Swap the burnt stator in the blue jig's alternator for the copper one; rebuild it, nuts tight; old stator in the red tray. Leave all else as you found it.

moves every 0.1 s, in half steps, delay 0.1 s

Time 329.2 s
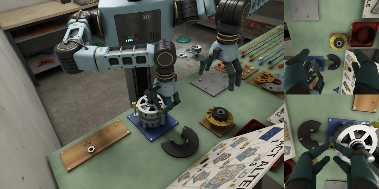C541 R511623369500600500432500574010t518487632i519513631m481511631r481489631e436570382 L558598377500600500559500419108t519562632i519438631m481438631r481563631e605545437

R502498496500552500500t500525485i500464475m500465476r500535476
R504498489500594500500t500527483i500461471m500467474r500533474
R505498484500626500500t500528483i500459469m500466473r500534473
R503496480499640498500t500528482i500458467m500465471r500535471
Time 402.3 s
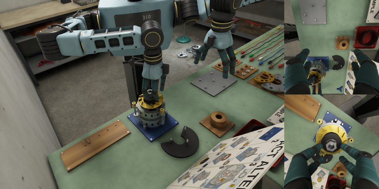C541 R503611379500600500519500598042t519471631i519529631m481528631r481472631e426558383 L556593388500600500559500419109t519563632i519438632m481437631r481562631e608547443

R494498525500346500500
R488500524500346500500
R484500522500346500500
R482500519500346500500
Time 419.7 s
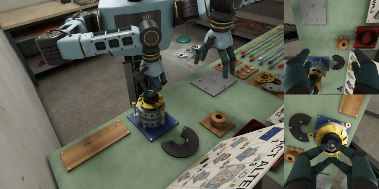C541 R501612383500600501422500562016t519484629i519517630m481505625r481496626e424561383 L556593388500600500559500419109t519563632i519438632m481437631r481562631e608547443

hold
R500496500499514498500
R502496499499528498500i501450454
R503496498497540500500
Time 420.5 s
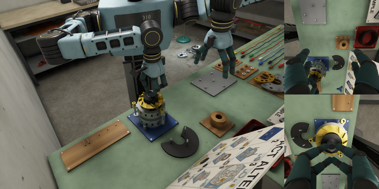C541 R502612382500600501445499583016t519484629i519517630m481505625r481496626e425561383 L556593388500600500559500419109t519563632i519438632m481437631r481562631e608547443

R502496496499546498500
R502496496497546500500
R501496494498546501500
R501496494498546501500
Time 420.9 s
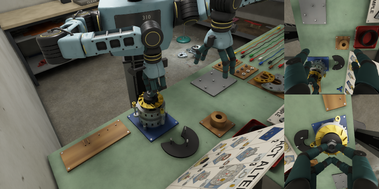C541 R502612381500600500467500594016t519484629i519517630m481505625r481496626e426560383 L556593388500600500559500419109t519563632i519438632m481437631r481562631e608547443

R501496494500546500500
R501496494499546498500t500535478i501450453
R499496496499546498500
R498496494498546501500
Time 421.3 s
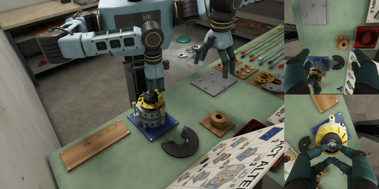C541 R503612380501600500492500600017t519484629i519517630m481505625r481496626e426560383 L556593388500600500559500419109t519563632i519438632m481437631r481562631e608547443

R498496494498546501500
R498496494498546501500
R498496494498544501500
R498496497500538500500
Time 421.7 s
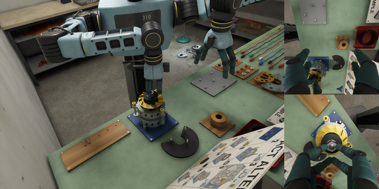C541 R502612379500600500516500599017t518484629i519517630m481505625r481496626e426560383 L556593388500600500559500419109t519563632i519438632m481437631r481562631e608547443

R498496497500528500500
R499496498500522500500
R500500503500494500500
hold
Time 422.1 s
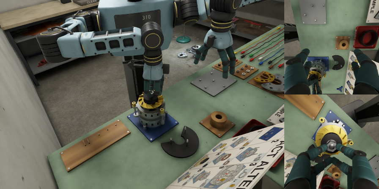C541 R502612378500600500527500596017t517484630i519517630m481505625r481496626e426559383 L556593388500600500559500419109t519563632i519438632m481437631r481562631e608547443

hold
hold
hold
R497498502498500501500t501521490i501466479m500477484r500524483
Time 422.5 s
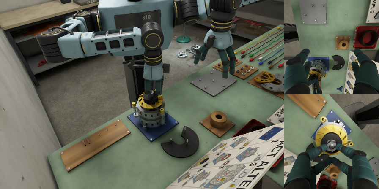C541 R502612379500600501521499598017t518484630i519517630m481505625r481496626e426560383 L556593388500600500559500419109t519563632i519438632m481437631r481562631e608547443

R497498502498498501500t500502499i500496499m500498499r500502499
R498498504498496501500t500498500i500502500m500502500r500498500
R500496503t500496500i500504500m500503500r500496500
R498488501499496498500t500494501i500506500m500510502r500489502
R497474502t501492501i500507500m500513503r500487503
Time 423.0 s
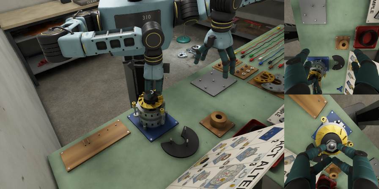C541 R503612379499600500519500598024t518480630i519520631m481508626r481492626e426559383 L556593388500600500559500419109t519563632i519438632m481437631r481562631e608547443

R497448502t501496501i500504501m500513504r500487504
R494424502500496500500i500502500m500510503r500490502
R474406499500482500500r500494502
R446402496500462500500m500504501r500496501
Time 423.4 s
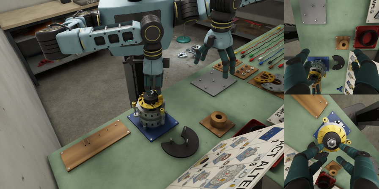C541 R502603379500600500517500598035t519475631i519525631m481522630r481478630e426555384 L556593388500600500559500419109t519563632i519438632m481437631r481562631e608547443

R407420491500434500500
R376444487500412500500e394490523
R354464484500398503500e376494535
R347474484500392503500m500501500e370504544
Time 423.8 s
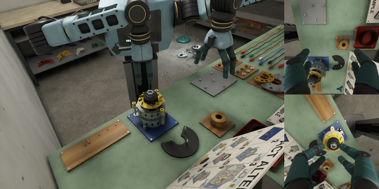C541 R488591377501600499482501598035t519475631i519525631m481524631r481475631e411552387 L556593388500600500559500419109t519563632i519438632m481437631r481562631e608547443

R349480484500394503500e378510551
R361482486501402502500e388506558
R382486487501420502500e410504554
R407490491501438502500e436502544
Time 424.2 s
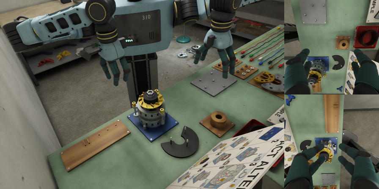C541 R465588374501600499433501574035t519475631i519525631m481525631r481475631e392553395 L556593388500600500559500419109t519563632i519438632m481437631r481562631e608547443

R440494493500458503500e461506528
R468496497
hold
hold
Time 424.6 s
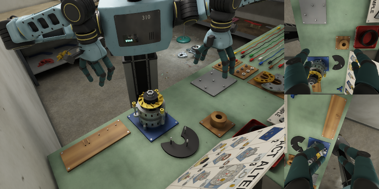C541 R456587372500600500418501557035t519475631i519525631m481525631r481475631e387554399 L556593388500600500559500419109t519563632i519438632m481437631r481562631e608547443

hold
hold
hold
hold
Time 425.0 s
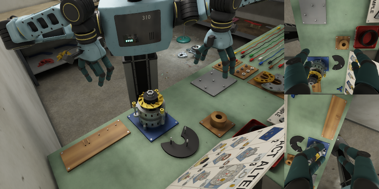C541 R456587372500600500417500556035t519475631i519525631m481525631r481475631e387554399 L556593388500600500559500419109t519563632i519438632m481437631r481562631e608547443

hold
hold
R501500502
hold
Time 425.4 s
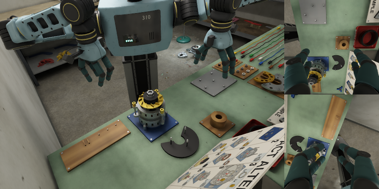C541 R456587372500600500417500556035t519475631i519525631m481525631r481475631e387554399 L556593388500600500559500419109t519563632i519438632m481437631r481562631e608547443

hold
hold
hold
hold
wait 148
done
